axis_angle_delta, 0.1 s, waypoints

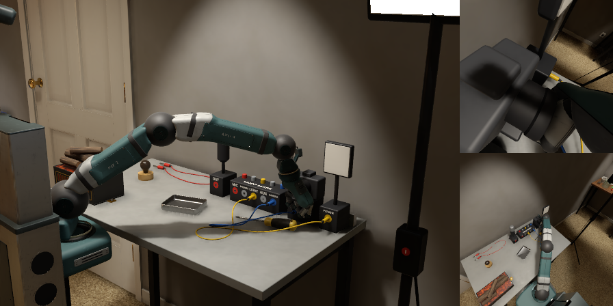R 591 -424 33, 24 45 -86, 1 -89 -46, 0, tips 14 36 105, 19 56 108, 7 45 63. Camera -636 -1294 669, 70 66 -28, 69 -73 1

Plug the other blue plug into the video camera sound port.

position: 0.1 0.0 0.0; rotation: 0.47 0.87 -0.14 0.1; gripper: 0.1; thumb: 0.3 1.3 -0.8; index: 0.3 -1.4 -0.9; middle: 0.0 0.0 0.0
